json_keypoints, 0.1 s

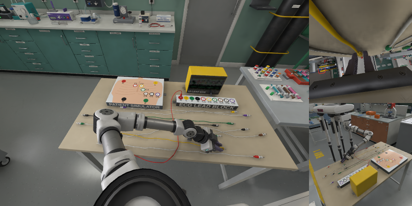R 438 -406 835, -33 -76 -57, 92 -39 -1, 17. Base. Camera 247 -17 1469, 66 -15 -74, -22 -98 0
{"arm": {"points": [476.6, -315.1, 903.0, 420.5, -398.8, 835.2, 454.7, -413.3, 835.0]}, "base": [0.0, 0.0, 0.000]}

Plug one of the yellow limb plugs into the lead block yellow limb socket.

{"arm": {"points": [476.6, -315.4, 899.6, 428.4, -402.0, 831.2, 447.0, -409.9, 831.1]}, "base": [-0.1, -0.1, 0.000]}
